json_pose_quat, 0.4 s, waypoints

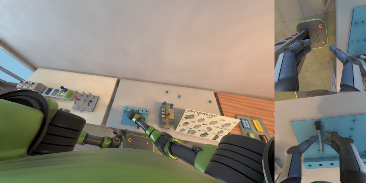R 314 19 26, 0 0 -100, 0 100 0, 19, tips 0 -19 146, 12 17 147, -12 18 146. L 148 148 78, 0 0 -100, 97 -26 0, 48, tips 0 34 146, 12 -32 147, -12 -32 146. Base. Camera 98 13 1022, 50 8 -86, 16 -99 0
{"right": {"position": [0.314, 0.019, 0.026], "rotation": [0.000, -0.002, 1.000, 0.001], "gripper": 0.019, "thumb": [0.000, -0.019, 0.146], "index": [0.012, 0.017, 0.147], "middle": [-0.012, 0.018, 0.146]}, "left": {"position": [0.148, 0.148, 0.078], "rotation": [0.000, -0.793, -0.609, 0.000], "gripper": 0.048, "thumb": [0.000, 0.034, 0.146], "index": [0.012, -0.032, 0.147], "middle": [-0.012, -0.032, 0.146]}, "base": [0.000, 0.000, 0.000]}

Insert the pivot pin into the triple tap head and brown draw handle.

{"right": {"position": [0.314, 0.019, 0.015], "rotation": [-0.001, -0.009, 1.000, 0.000], "gripper": 0.018, "thumb": [0.000, -0.016, 0.146], "index": [0.012, 0.015, 0.147], "middle": [-0.012, 0.016, 0.147]}, "left": {"position": [0.148, 0.149, 0.077], "rotation": [-0.001, -0.793, -0.609, -0.001], "gripper": 0.049, "index": [0.012, -0.033, 0.146]}}
